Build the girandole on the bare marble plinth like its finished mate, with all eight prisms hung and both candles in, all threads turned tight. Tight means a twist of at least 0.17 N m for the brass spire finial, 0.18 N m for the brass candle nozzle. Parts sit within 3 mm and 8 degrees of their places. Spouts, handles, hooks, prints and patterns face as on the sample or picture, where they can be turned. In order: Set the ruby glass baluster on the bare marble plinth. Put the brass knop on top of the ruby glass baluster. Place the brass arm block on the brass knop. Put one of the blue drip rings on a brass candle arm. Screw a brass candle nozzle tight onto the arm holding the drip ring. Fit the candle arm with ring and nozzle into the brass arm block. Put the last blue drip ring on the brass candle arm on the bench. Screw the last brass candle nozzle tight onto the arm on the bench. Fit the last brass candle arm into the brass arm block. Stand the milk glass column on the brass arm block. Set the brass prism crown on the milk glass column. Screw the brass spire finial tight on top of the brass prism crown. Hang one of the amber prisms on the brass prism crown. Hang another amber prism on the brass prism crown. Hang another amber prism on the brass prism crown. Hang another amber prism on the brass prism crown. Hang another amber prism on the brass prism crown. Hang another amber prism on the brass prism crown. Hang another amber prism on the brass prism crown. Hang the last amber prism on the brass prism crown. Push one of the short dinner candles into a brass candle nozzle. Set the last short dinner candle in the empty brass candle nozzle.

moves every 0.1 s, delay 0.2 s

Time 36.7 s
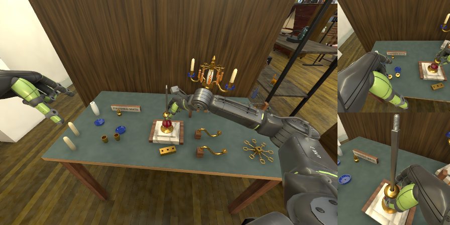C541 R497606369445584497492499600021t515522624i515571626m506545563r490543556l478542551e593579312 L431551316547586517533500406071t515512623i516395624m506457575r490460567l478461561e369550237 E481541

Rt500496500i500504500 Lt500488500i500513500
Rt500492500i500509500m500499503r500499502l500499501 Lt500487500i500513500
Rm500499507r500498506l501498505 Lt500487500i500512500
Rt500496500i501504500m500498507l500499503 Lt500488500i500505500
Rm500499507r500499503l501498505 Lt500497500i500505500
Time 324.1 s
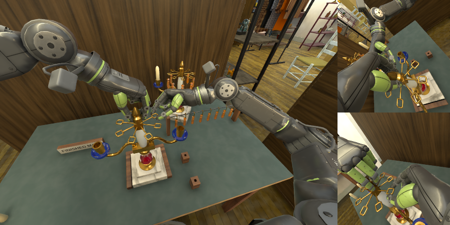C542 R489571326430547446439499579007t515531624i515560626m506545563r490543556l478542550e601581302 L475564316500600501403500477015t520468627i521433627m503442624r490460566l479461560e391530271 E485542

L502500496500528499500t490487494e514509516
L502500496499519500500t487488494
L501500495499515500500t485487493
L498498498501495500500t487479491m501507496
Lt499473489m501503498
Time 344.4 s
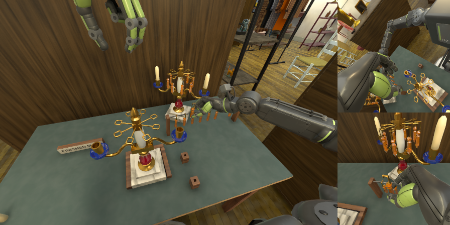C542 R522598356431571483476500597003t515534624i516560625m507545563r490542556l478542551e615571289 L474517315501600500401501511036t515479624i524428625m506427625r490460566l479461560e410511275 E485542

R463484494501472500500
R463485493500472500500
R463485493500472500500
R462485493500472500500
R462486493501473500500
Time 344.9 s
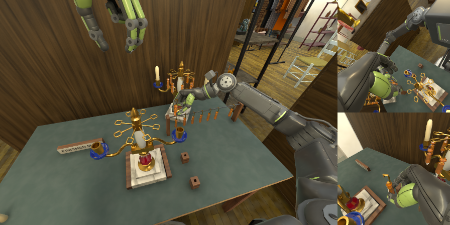C542 R503591352450571450430500571003t516534624i516560625m507545563r490543556l478542551e593578309 L474517315501600500401501511036t515479624i524428625m506427625r490460566l479461560e411511275 E485542

R462486491501473500500
R463487488500474500500
R465489484500476500500
R473494480500482500500e463489510
R485499477501490499500
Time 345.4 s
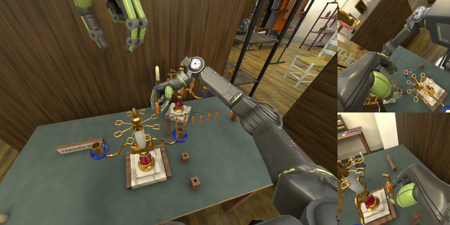C542 R484584347480571432404499528003t516534624i516560625m507545563r490543556l478542551e563574322 L474517315501600500401501511036t515479624i524428625m506427625r490460566l479461560e411511275 E485542

R494502479
R499502488
hold
hold
hold
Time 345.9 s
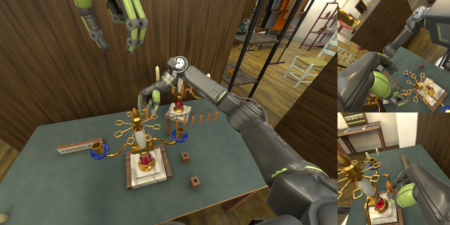C542 R478584338490571431401500514003t516534624i516560625m507545563r490543556l478542551e561574323 L474517315501600500401501511036t515479624i524428625m506427625r490460566l479461560e411511275 E485542

R499499495500499500500
R499499491
R499499489500498500500
R499500489
R499501491
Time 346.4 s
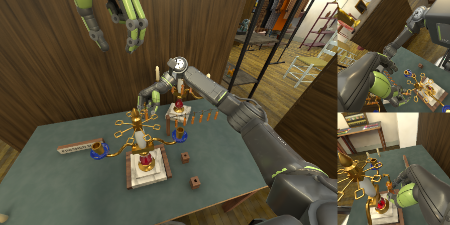C542 R478584336491571431401500514003t516534624i516560625m507545563r490543556l478542551e562575322 L475517315501600500401501511036t515479624i524428625m506427625r490460566l479461560e411511275 E485542

R499501494
R500502497
R500505499
R500506500
R500506499
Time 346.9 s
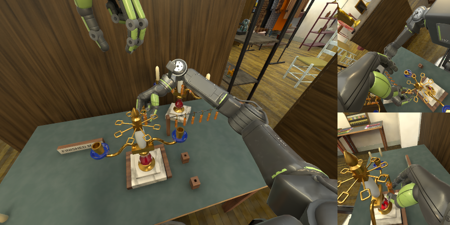C542 R478586333491571430401500512003t516534624i516560625m507545563r490543556l478542551e563576322 L474517315501600500401501511036t515479624i524428625m506427625r490460566l479461560e411511275 E485542

R500503499
hold
hold
hold
hold
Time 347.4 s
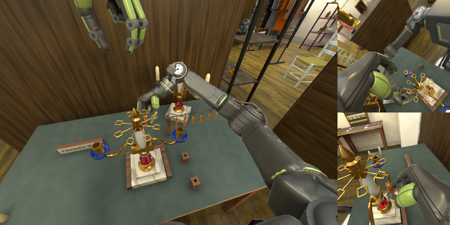C542 R478588333491571430401500512003t516534624i516560625m507545563r490543556l478542551e563577322 L474517315501600500401501511036t515479624i524428625m506427625r490460566l479461560e411511275 E485542

R500500499
R500501498
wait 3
Rt500506498i500495498
Rt499500500i500499500
Rt500498500i500502500
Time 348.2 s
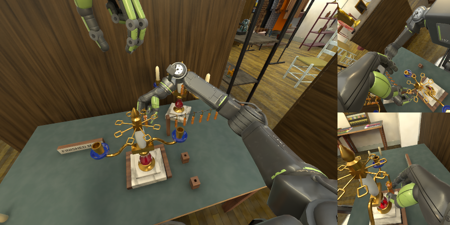C542 R478588333491571430401500512003t517534624i516560625m507545563r490543556l478542551e563577322 L474517315501600500401501511036t515479624i524428625m506427625r490460566l479461560e411511275 E485542

Rt500496500i500504500
Rt500491500i500509500m500500502r500499502l500499501
Rt499491500i499510500m500499505r500497503l501497503
Ri499506500m500500506r500498506l500499504
Rt499497500m500500506r500499504l500499503
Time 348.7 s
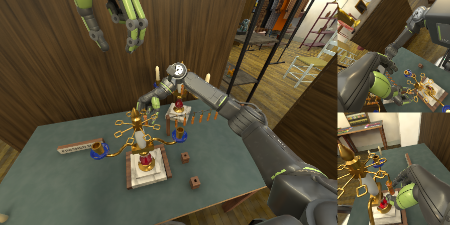C542 R478588333491571430401500512016t516526624i516569625m507544565r490541557l478541552e563578322 L474517315501600500401501511036t515479624i524428625m506427625r490460566l479461560e411511275 E485542

R501497506m500500506l501499506
R502494518r500500502
R506490528500502500500r500500502
R512488533501505500500r500500502
R520493526501512500500r500500502
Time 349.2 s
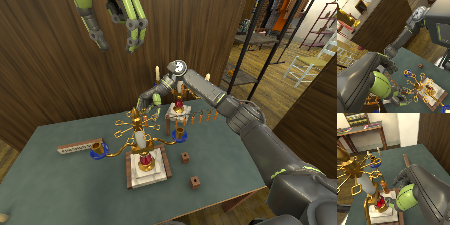C542 R479586341491571430401500514020t516522624i515571625m507544573r490540563l479539559e560575323 L474517315501600500401501511036t515479624i524428625m506427625r490460566l479461560e411511275 E485542

R529503512500521499500m499500501r500500502
R536511500500526499500r500500502e564513480
R537513495500527500500
R536514496500527501500
R536514501500528501500
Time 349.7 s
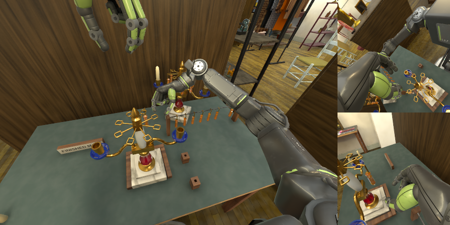C542 R493588348466572439413501549020t516522624i515571625m506544574r490540565l479539559e583577315 L475517315501600500401501511036t515479624i524428625m506427625r490460566l479461560e411511275 E485542

R536514504500527500500
R536513507500527500500
R537513508500527500500
R537512507500527500500
R536512506500527500500
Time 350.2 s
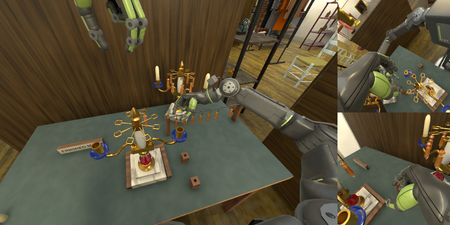C542 R513596352440571464449500586020t516522624i515571625m506544574r490540566l479539559e609575296 L474517315501600500401501511036t515479624i524428625m506427625r490460566l479461560e411511275 E485542

R535512505500527500500
R534511505500527500500
R534511504500527500500
R534511504500527500500
R534512504500527500500
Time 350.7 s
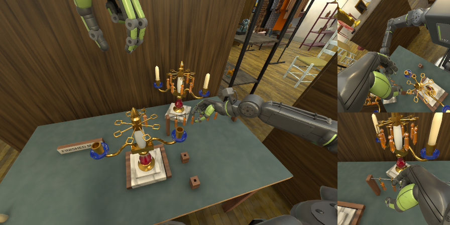C542 R534604357430571502502499600020t516522624i515571625m506544574r490540566l479539559e622565279 L474517315501600500401501511036t515479624i524428625m506427625r490460566l479461560e410511275 E485542

R534512505500527500500
R533511506500528500500
R533510506501528500500
R533510506501528500500
R532511506501528500500
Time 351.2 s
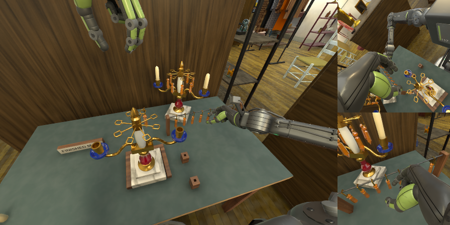C542 R551610361438571533546500589020t516522624i515571625m506544574r490540566l479539559e625559273 L474517315501600500401501511036t515479624i524428625m506427625r490460566l479461560e410512275 E485542

R531512507500528500500
R529512508500526500500
R525513509500524500500
R517512510500518500500
R505511514500511500500e490521514
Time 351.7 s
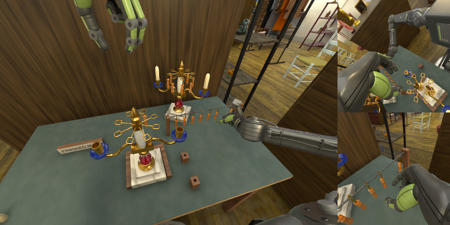C542 R569617366460570559583500556020t516522624i515571625m506544574r490540566l479539559e623566276 L474517315501600500401501511036t515479624i524428625m506427625r490460566l479461560e410512275 E485542

R498508512500505499500e491515513
R497503505
hold
hold
hold
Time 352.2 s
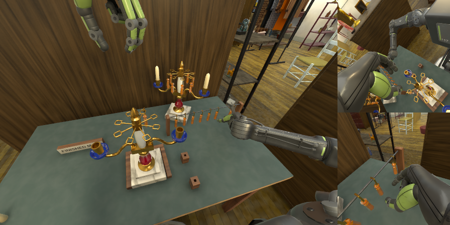C542 R570621371467570563588499547020t516522624i515571625m506544574r490540566l479539559e620572280 L474517315501600500401501511036t515479624i524428625m506427625r490460566l479461560e411511275 E485542

hold
hold
R499498500
hold
hold
hold
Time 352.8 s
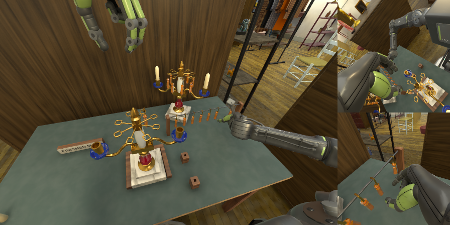C542 R570621371467571563588499547020t516522624i515571625m506544574r490540566l479539559e620572281 L474517315501600500401501511036t515479624i524428625m506427625r490460566l479461560e410511275 E485542

R496503505t500504500i500497500
R493507511
R491508514501500500500t500504500
R491507514t500499500i500501500
R492506512t500503499i500497499m500500499l500500499
R493504510t499501500i499497500m501500500l500501500
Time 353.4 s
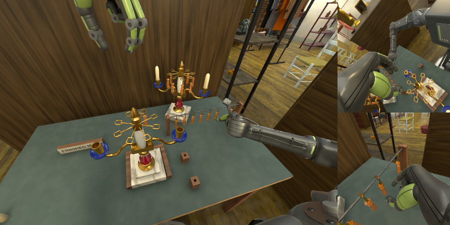C542 R567624376467570563588499547015t516526624i515569625m506544574r490540566l479539559e616578285 L474517315501600500401501511036t515479624i524428625m506427625r490460566l479461560e411511275 E485542

R495501505t500503500i500498500
R498499501t500507499i501494499m500500498r500500498l500500498
Rt500500501i500499501m499500500r500500501l500499500
Rt500502500i500498500r500500501
Rt499501501i499499501
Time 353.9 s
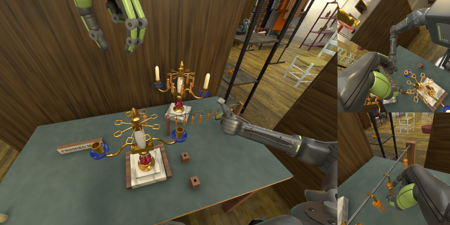C542 R565626380467570563588499547008t516531623i516564624m506544573r490540565l479539558e614581287 L474517315501600500401501511036t515479624i524428625m506427625r490460566l479461560e411511275 E485542

Rt500504500i500496500m500500501
Rt500504500
Rt500504500i500495500l500501500
Rt500502500i500499500
Rt500504499i500495499r500500499
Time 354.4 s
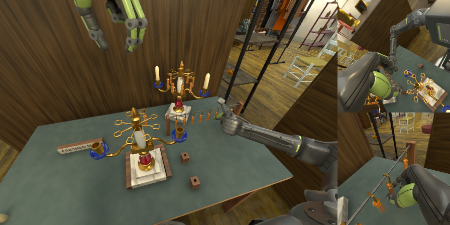C542 R565626380467570563588499547005t515533624i516562626m506543574r490540566l479538559e614581287 L474517315501600500401501511036t515479624i524428625m506427625r490460566l479461560e411511275 E485542

Rt501509497i502491497m500500497r500500497l501500498
Rt501512496i502487496
Rm500500497r500500497l501500497
Rt501512496i502487496m500500497r500500497
Rm500500497r500500497l501500498
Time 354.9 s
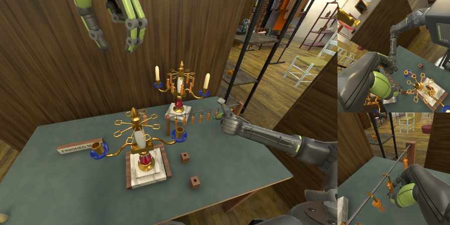C542 R565626380467570563588499547002t515535624i516560625m506544571r490540563l479539557e614581287 L474517315501600500401501511036t515479624i524428625m506427625r490460566l479461560e411511275 E485542

Rm500500497r500500497l500500498
hold
Rm500500497r500501497l500500498
R500494499
R500490498m500500497r500501498l500501498
R501489495
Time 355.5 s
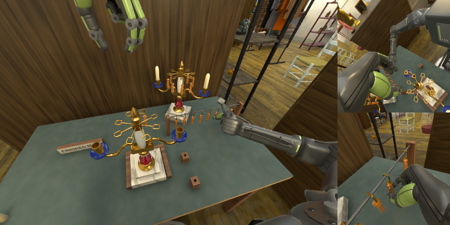C542 R565626380467570563588499547002t515535624i516560626m506544567r490541559l479539554e614581287 L474517315501600500401501511036t515479624i524428625m506427625r490460566l479461560e411511275 E485542

R501491492m500501497r499501498
R502494490
R502497487r500501499l500501499
R502497481500499500500
R501494476500496500500
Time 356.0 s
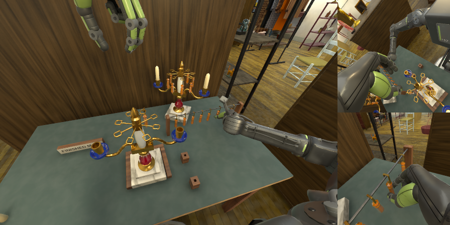C542 R566623377467570563588499547003t515535624i516560626m506545563r490542557l478540552e616577284 L474517315501600500401501511036t515479624i524428625m506427625r490460566l479461560e411511275 E485542

R492488475500489500500
R482483478500481500500
R474481481500476500500
R471480483500474500500
R470479484500474501500
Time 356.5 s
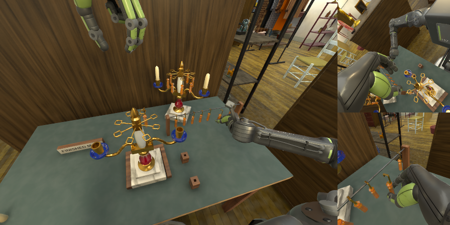C542 R561617365455570555576499564003t515535624i516560626m506545563r490542556l478541551e623566277 L474517315501600500401501511036t515479624i524428625m506427625r490460566l479461560e410511275 E485542

R469479485499473501500
R469479486499473500500
R469479486500473500500
R468479486500473500500
R468479486500473500500
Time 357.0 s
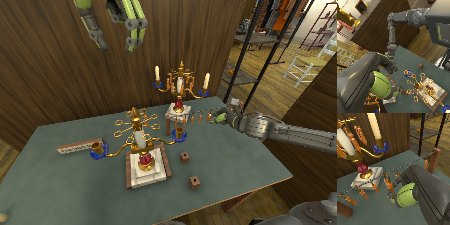C542 R544607356434571526537500593003t515535624i516560626m506545563r490542556l478541551e625559273 L474517315501600500401501511036t515479624i524428625m506427625r490460566l479461560e410512275 E485542

R468480486500473500500
R468480487501473500500
R467479486500473500500
R466479485500472500500t502512496r499501499
R465479484500472500500e482518529
